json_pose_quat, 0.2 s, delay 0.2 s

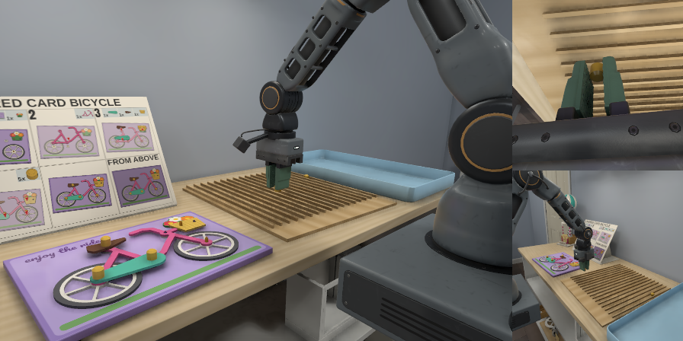R 464 35 86, 1 0 -100, 100 6 1, 14. Base. Camera -81 584 291, 73 -65 -23, -66 -75 2
{"arm": {"position": [0.464, 0.035, 0.086], "rotation": [0.004, 0.686, 0.728, 0.001], "gripper": 0.014}, "base": [0.000, 0.000, 0.000]}

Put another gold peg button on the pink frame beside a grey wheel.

{"arm": {"position": [0.443, 0.134, 0.086], "rotation": [0.001, 0.686, 0.727, 0.003], "gripper": 0.000}}
